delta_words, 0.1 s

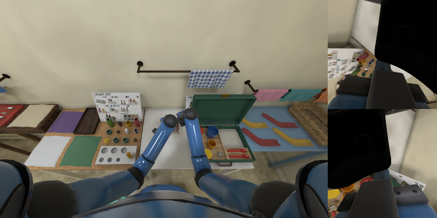R 111 696 438, -15 91 38, -33 -41 85, 2. L 0 698 394, -15 91 38, 34 41 -85, 2. Base. Head 0 50. Camera 942, 0 78 62, 100 0 0

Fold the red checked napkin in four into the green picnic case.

R up 19 tipaway 0 close 2 L left 1 up 19 tipaway 0 close 2 B500500500 E499500
